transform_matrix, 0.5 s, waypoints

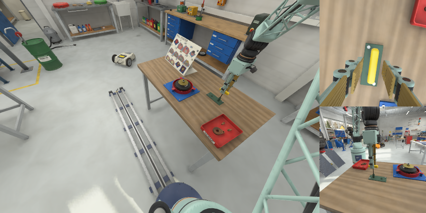R 834 170 138, -1 0 -100, -91 42 1, 45. Base. Camera 43 252 696, 52 34 -78, 55 -83 0
matrix: -0.423 -0.906 -0.006 0.834 -0.906 0.423 0.000 0.170 0.003 0.006 -1.000 0.138; gripper: 0.045
base: 0.000 0.000 0.000

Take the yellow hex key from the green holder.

matrix: -0.424 -0.906 -0.004 0.834 -0.906 0.424 0.000 0.169 0.001 0.004 -1.000 0.127
